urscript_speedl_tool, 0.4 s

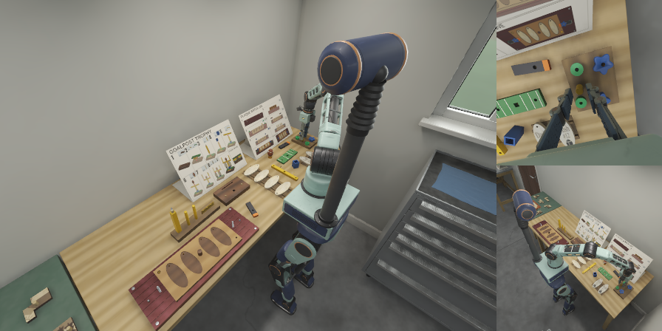R 379 873 1336, 0 100 0, 68 0 74, 33. Base. Camera 942, 0 65 76, 100 0 0

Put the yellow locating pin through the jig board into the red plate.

speedl(in_tool([0.000, 0.001, 0.028, 0.00, 0.00, 0.00]), a=5)
rq_move(193)
set_base([0.000, 0.000, 0.000])
